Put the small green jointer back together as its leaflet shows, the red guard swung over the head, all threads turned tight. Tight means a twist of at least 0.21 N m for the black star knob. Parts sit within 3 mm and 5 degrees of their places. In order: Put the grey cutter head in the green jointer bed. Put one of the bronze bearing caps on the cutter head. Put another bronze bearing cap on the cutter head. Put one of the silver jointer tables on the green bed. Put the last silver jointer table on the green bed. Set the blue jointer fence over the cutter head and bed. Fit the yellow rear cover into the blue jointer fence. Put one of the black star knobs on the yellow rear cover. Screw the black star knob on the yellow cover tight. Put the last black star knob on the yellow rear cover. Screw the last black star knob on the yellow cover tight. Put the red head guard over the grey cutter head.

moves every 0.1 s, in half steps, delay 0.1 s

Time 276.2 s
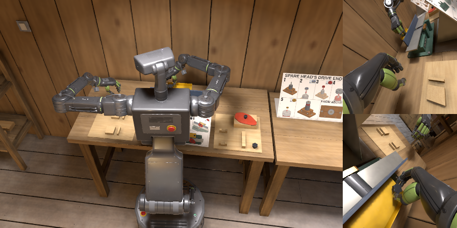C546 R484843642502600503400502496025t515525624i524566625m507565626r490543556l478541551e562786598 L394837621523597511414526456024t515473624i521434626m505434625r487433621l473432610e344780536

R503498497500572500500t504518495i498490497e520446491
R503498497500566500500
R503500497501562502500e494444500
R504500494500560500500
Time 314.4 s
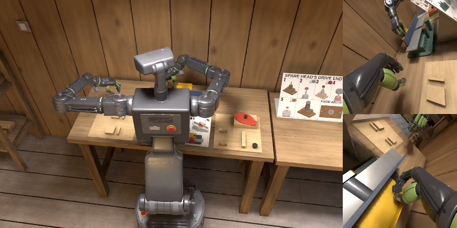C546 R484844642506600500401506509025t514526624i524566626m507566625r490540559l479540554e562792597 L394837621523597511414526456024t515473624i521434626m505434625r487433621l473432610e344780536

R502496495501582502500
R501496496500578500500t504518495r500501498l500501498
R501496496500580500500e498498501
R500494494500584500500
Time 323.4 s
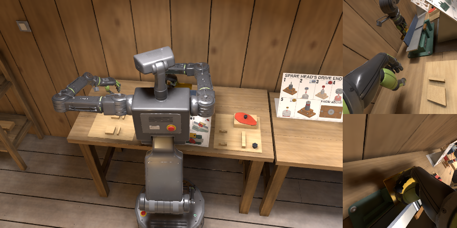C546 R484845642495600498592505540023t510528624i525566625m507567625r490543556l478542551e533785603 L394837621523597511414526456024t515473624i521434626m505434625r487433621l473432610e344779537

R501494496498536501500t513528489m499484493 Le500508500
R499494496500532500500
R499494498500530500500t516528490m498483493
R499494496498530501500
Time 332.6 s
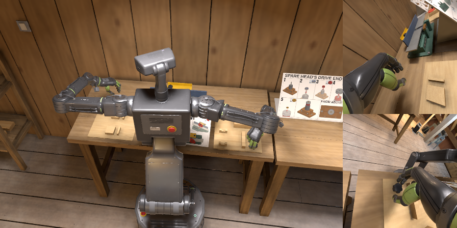C546 R613872535503600504436505424040t515519624i524574625m506574625r490540566l479539560e607782497 L395837620523597511414526456024t515473624i521434626m505434625r487433621l473432610e344780537

Rt500504500i500496500m500495500
Rt500504500i500496500m500495500
Rt500504500i500496500m500495500
Rt500504500i500496500m500495500
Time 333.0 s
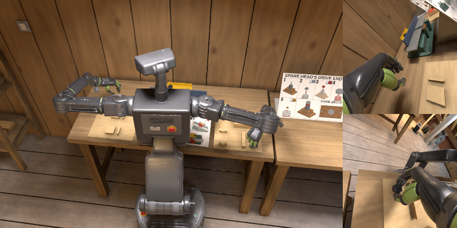C546 R613872535503600504436505424030t515523624i524569625m506568625r490540566l479539560e607782497 L395837620523597511414526456024t515473624i521434626m505434625r487433621l473432610e344780537

Rt500499500i500495500m500499500
Rt500505499i500499500m500498499
R500500500t501513497i499496499m500495498r500501498l500500498
Rt502521495i499494498m500492497r500500497l501500497
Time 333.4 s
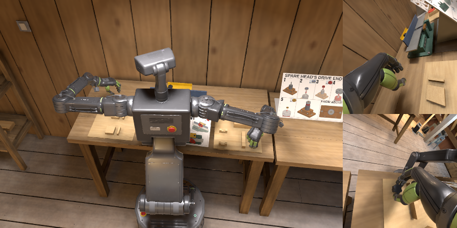C546 R613872535503600504436505424028t515523625i524567626m506566625r490540566l479539560e607782497 L395837620523597511414526456024t515473624i521434626m505434625r487433621l473432610e344780537

Ri499492498
Rt501519495i499490497m499490496r500500497l501501497
Rr500500497
Rl500500498
Rm500491497r500500497l500500498
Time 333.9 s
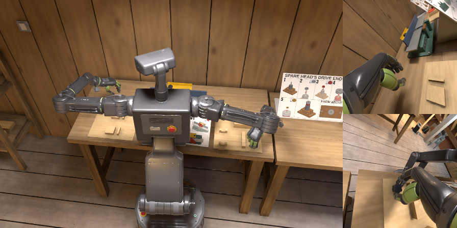C546 R613872535503600504436505424025t515526624i524567625m506565625r490540561l479540555e607782497 L395837620523597511414526456024t515473624i521434626m505434625r487433621l473432610e344780537

hold
R498496501r500501497l500501498
R499484503
R498470505
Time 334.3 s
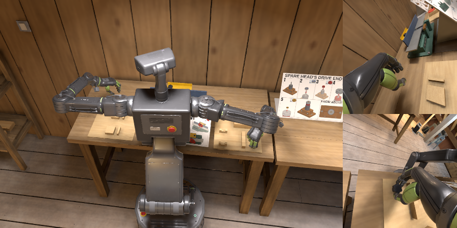C546 R613872535503600504436505424025t515526624i524567625m506565625r490540559l479540553e607782497 L395837620523597511414526456024t515473624i521434626m505434625r487433621l473432610e344780537

R492458520499498498500r500501499l500501498
R485452542
R477448566500498500500
R469444586500496500500r499501499
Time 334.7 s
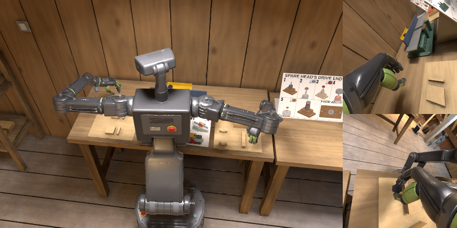C546 R611864540504600504436505423025t515526624i524567625m506565625r490541557l478541551e607781497 L395837620523597511414526456024t515473624i521434626m505434625r487433621l473432610e344780537

R464450598500494500500
R457458603
R453460604500496500500
R451462605500494500500
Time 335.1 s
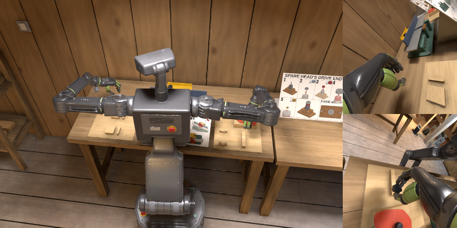C546 R603853561504600504439505421025t515526624i524567625m506565625r490542556l478542551e611781512 L395837620523597511414526456024t515473624i521434626m505434625r487433621l473432610e344780537

R447466605501494502500
R444468603501494502500e492486607 Le500498500
R443470600500494500500e484480608
R440470598502494499500
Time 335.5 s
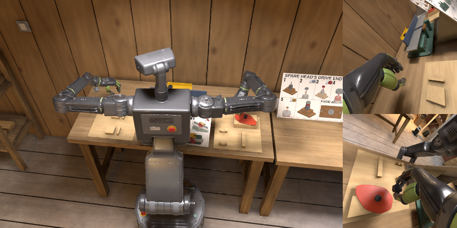C546 R591846584503600503443504418025t515526624i524567625m506565625r490542556l478542551e611779535 L395837620523597511414526456024t515473624i521434626m505434625r487433621l473432610e344780537

R435474596502492499500
R430474594500492500500
R427474591501492502500
R423476588503492501500e441484596
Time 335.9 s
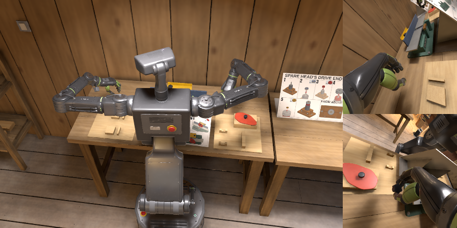C546 R577840607503600503447504415025t515526624i524567625m506565625r490542556l478542551e604776559 L395837621523597511414526456024t515473624i521434626m505434625r487433621l473432610e344780537

R418478583502490499500
R413478576502490499500
R406480570503488501500
R402484563502486499500e411496577
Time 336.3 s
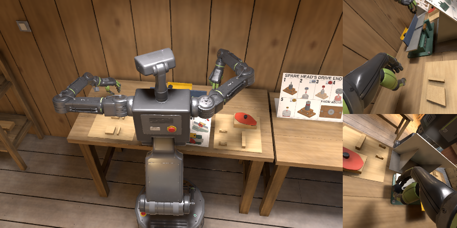C546 R559835626502600504453504412025t515526624i524567625m506565625r490542556l478542551e589774579 L394837621523597511414526456024t515473624i521434626m505434625r487433621l473432610e344781536

R396488553500484500500e407496566
R392492542501482502500e404500558
R392500525503480501500e412502545
R396508508502478499500
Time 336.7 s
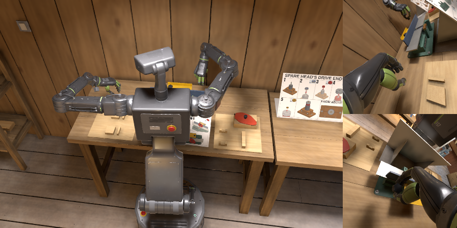C546 R535833639501600504464504407025t515526624i524567625m506565625r490542556l478542551e569774595 L394837621523597511414526456024t515473624i521434626m505434625r487433621l473432610e344780536

R418516496502476499500
R445524488501478502500
R468522488501482502500
R482516492501486502500
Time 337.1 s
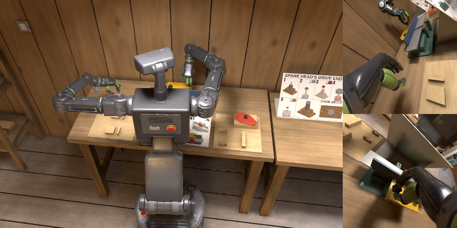C546 R516837639501600504481504402025t515526624i524567625m506565625r490542556l478542551e555776600 L394837621523597511414526456024t515473624i521434626m505434625r487433621l473432610e344780536

R494508494
hold
hold
hold
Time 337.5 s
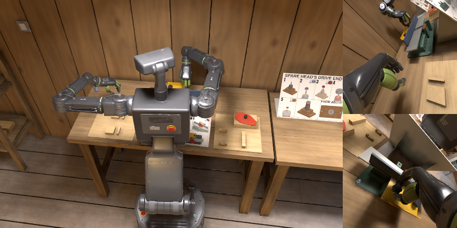C546 R513839638500600505487505401025t515526624i524567625m506565625r490542556l478542551e553778601 L394837621523597511414526456024t515473624i521434626m505434625r487433621l473432610e344780536

hold
hold
R503498497
R505498496
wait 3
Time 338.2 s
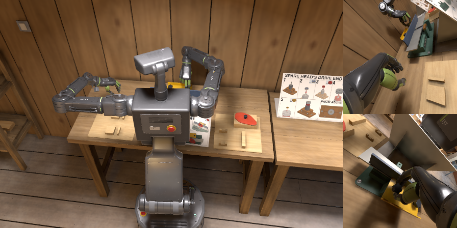C546 R514839638500600505487505401025t515526624i524567625m506565625r490542556l478542551e554778601 L394837621523597511414526456024t515473624i521434626m505434625r487433621l473432610e344780536

R499502496498500501500
R497506497494500500500
R497504497
hold
hold
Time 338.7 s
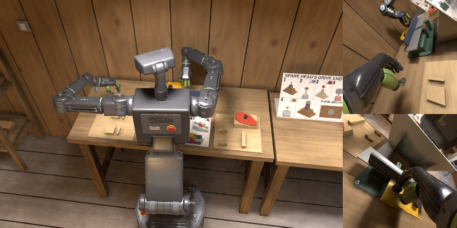C546 R513840638500600501487501401025t515526624i524567625m506565625r490542556l478542551e552779601 L394837621523597511414526456024t515473624i521434626m505434625r487433621l473432610e344780536

R503498497
hold
R504504499501500502500
R504508499501500504500
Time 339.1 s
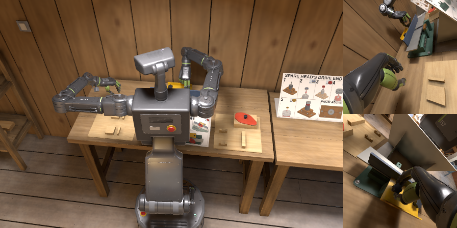C546 R513840638500600502487502401025t515526624i524567625m506565625r490542556l478542551e552779601 L394837621523597511414526456024t515473624i521434626m505434625r487433621l473432610e344780536

R504510499
R503512497
hold
hold
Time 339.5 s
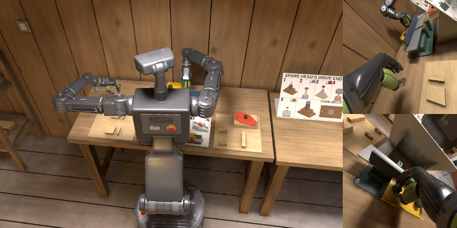C546 R513843638498600502487502401025t515526624i524566625m506565625r490542556l478542551e552780601 L394837621523597511414526456024t515473624i521434626m505434625r487433621l473432610e344780536

hold
hold
R501502496502522499500e512494498
R501502497502548499500
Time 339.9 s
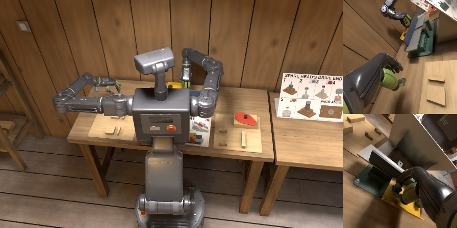C546 R513843638498600502484501401025t515526624i524567625m506565626r490542556l478542551e552781601 L394837621523597511414526456024t515473624i521434626m505434625r487433621l473432610e344780536

R501500497502568499500
R501500497502582499500
R501500497501596502500e579496467
R500500500501608502500
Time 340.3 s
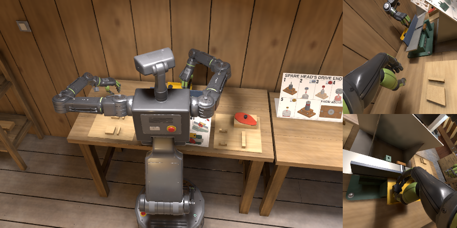C546 R513843638501600503435503424025t515526624i524566625m506565625r490542556l478542551e563781598 L394837621523597511414526456024t515473624i521434626m505434625r487433621l473432610e344780536

R500500500501612502500e584486450 Le501500504
R502500499501608502500
R502500499501598502500e556472456
R502502499501588502500
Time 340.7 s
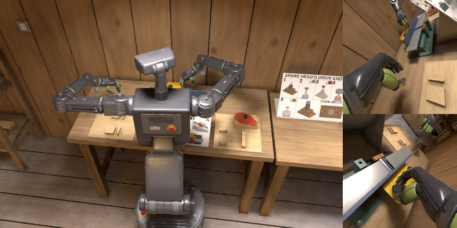C546 R514843638503600502400503496025t515526624i524566625m506565625r490542556l478542551e581777587 L395837620523597511414526456024t515473624i521434626m505434625r487433621l473432610e344780537

R502502499501578502500e518452479
R502500499500562500500
R502500499500550500500t503519495r500501500
R502502499500548500500e479436501
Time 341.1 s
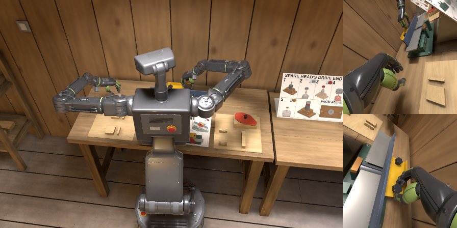C546 R514843639503600500412503548025t515525624i524566625m506565625r490542556l478542551e586767582 L394837620523597511414526456024t515473624i521434626m505434625r487433621l473432610e344780537

R502502499500546500500e476444504
R501502497499546498500e489484504
R501502497499550498500e505520502
R504502499500554500500e513544502
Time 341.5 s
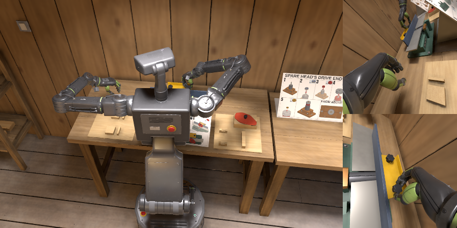C546 R514843638503600499434503575025t514525624i524566625m506565625r490543556l478542551e583758582 L394837621523597511414526456024t515473624i521434626m505434625r487433621l473432610e344780537

R504502499502556499500e512552504
R504502499502566499500
R504502501500586500500
R504502501499602498500
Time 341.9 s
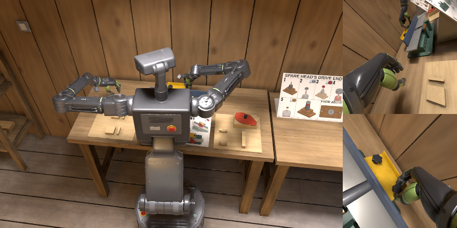C546 R514843638502600498476502597025t515525624i524566625m506565625r490543556l478542551e585766583 L394837620523597511414526456024t515473624i521434626m505434625r487433621l473432610e344780537

R504502499499610498500e428510554
R504502499501612497500
R504502499501612497500e413512549
R504502499499612498500
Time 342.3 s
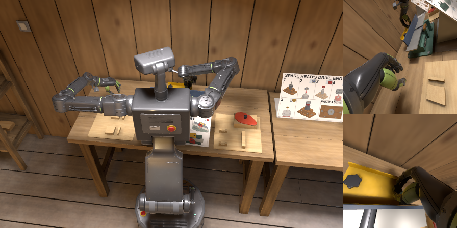C546 R514843638499600497555503584025t514525624i524566625m506565625r490543556l478542551e572769593 L394837621523597511414526456024t515473624i521434626m505434625r487433621l473432610e344779537

R506500498499612498500t505520495
R505502496497608497500e425510527
R503502497497600497500e426474519
R503500497499588498500e436472513
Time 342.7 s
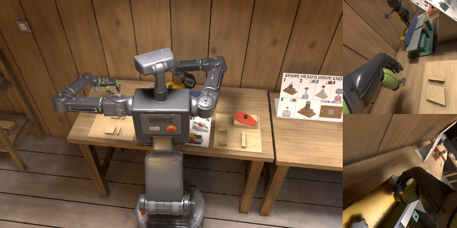C546 R514843638497600498599503517025t515525624i524566625m506565625r490543556l478542551e556772600 L394837621523597511414526456024t515473624i521434626m505434625r487433621l473432610e344780537

R503500497499570498500
R504500499498550501500
R504500499498526501500
hold
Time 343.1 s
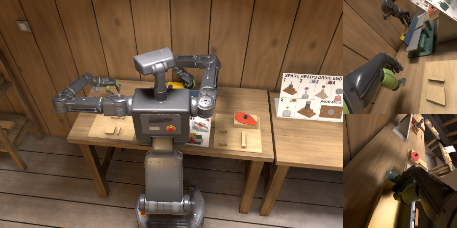C546 R514843638497600499596503471025t515525624i524566625m506565625r490543556l478542551e547770602 L394837621523597511414526456024t515473624i521434626m505434625r487433621l473432610e344780537

hold
Rt504517496i499493498m500493498
R504500499499498498500t501507498i499497499m500497499
R504500499500492500500t500499500i500501500m500501500
R504500499498486501500t500497500i500503500m500503500
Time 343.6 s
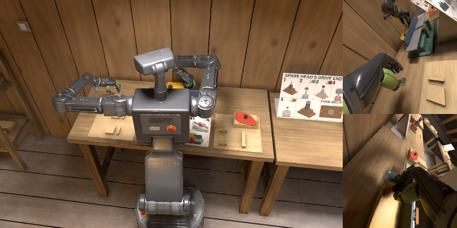C546 R514843638497600500596502471026t515524624i523566625m506565625r490543556l478542551e547770602 L394837621523597511414526456024t515473624i521434626m505434625r487433621l473432610e344780537

R502496499499472503500t500496500i500505500m500505500e502488499
R502494499501454502500t500490500i500511500m500513500r500498503l500499503
R501490497501432502500t500493500i500509500m500510500r500497504
R501488496501414502500r500498507l501498506e537466484
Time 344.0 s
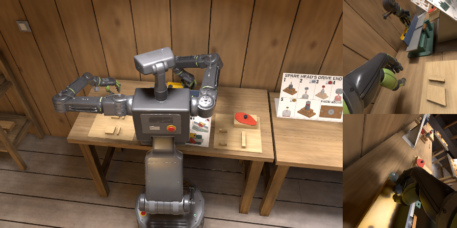C546 R514843638496600499600504499042t515517624i523574625m506574625r490542558l478541552e549768601 L394837621523597511414526456024t515473624i521434626m505434625r487433621l473432610e344780537

R501488497501400504500e549462478
R502490499501392504500t501500500r500500504l500500503
R502494499501390502500r500500502l500500502
R500496500500390500500t500501500r500500502l500500502e572486463
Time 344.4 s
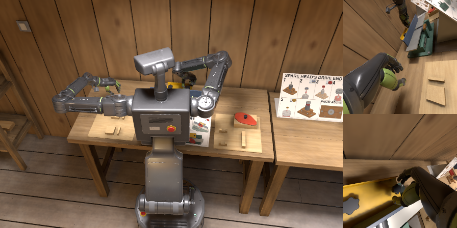C546 R514841638496600496572506570048t515515624i523578625m506578625r490540564l478540557e561761596 L394837620523597511414526456024t515473624i521434626m505434625r487433621l473432610e344780536

R499498498500388500500
R501498497501390502500e573498454
R503498497501400502500
R501496497501410502500e538494469
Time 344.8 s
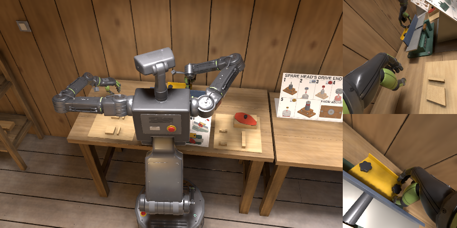C546 R513841638501600495487506599047t515516624i523578625m506578625r490540566l478539559e580759585 L394837621523597511414526456024t515473624i521434626m505434625r487433621l473432610e344780536

R502500499498420501500e520486480
R503498501499432503500
R503498501501442502500
R503498501503446501500e517526494
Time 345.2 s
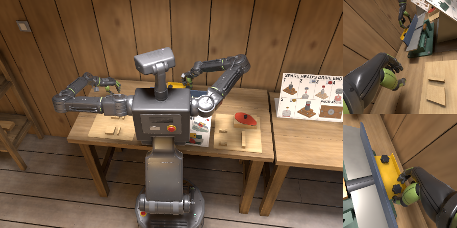C546 R513841638504600495442506581047t515516624i523578625m506578625r490540566l478539559e583757582 L394837621523597511414526456024t515473624i521434626m505434625r487433621l473432610e344780537

R502498499501444502500e526560495
R503498497500438500500e525580497
R503498497500434500500e510580505
R503498497500434500500
